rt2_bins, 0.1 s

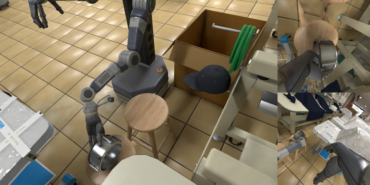R 479 7 975, -1 13 -99, 97 25 2, 96, tips 15 -12 123, 21 106 124, 4 106 125, -13 107 122, -28 104 102. L 745 392 610, 64 77 6, -9 0 100, 7, tips 15 -32 125, 22 -53 126, 4 -56 126, -13 -59 122, -27 -58 110. Camera 831 771 1309, -45 -45 -77, -57 81 -14

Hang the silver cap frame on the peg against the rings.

0 128 128 128 128 128 128 0 128 128 128 128 128 128 128 128 128 128 128 128 128 128 128 128 128 128 128 128 128 248 128 127 127 128 128 128 128 128 128 128 129 128 128 129 128
